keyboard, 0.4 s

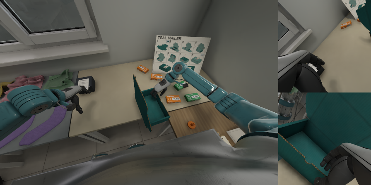R 131 540 346, 0 100 -1, -94 0 -33, 30, tips 15 25 124, 21 69 126, 4 69 125. L -287 428 238, 5 100 0, 2 0 -100, 96, tips 16 12 123, 21 -106 124, 4 -106 125. Base. Head -13 56. Camera 617, 0 83 56, 100 0 0

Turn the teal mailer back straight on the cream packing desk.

R> f12 x1
